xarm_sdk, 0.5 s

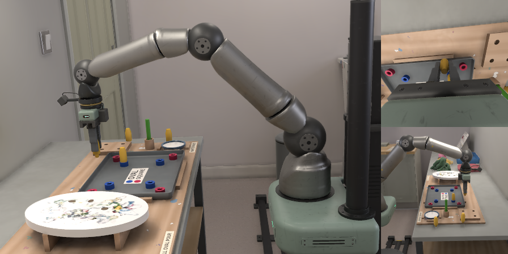R 651 -45 907, 0 0 -100, -1 -100 0, 20. Base. Camera 226 1272 1317, 10 -96 -26, -99 -8 -7
arm.set_servo_cartesian([651.3, -44.5, 907.4, 179.9, 0.0, -0.4])
arm.set_gripper_position(158)
base.move(0.0, 0.0, 0.0)

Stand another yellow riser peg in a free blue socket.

arm.set_servo_cartesian([597.8, 68.8, 901.7, 180.0, 0.1, -0.4])
arm.set_gripper_position(0)
